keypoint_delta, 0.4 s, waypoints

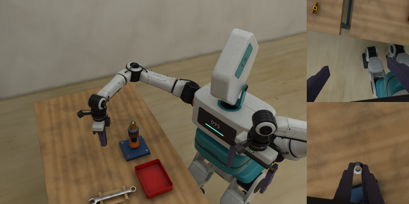R -247 1036 970, 1 100 1, 5 -1 100, 17. L 327 829 611, 0 100 0, -65 0 76, 128. Base. Camera 1129, 0 63 78, 100 0 0

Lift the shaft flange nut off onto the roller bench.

R484567496500500509499501491 L500500500 B500500500
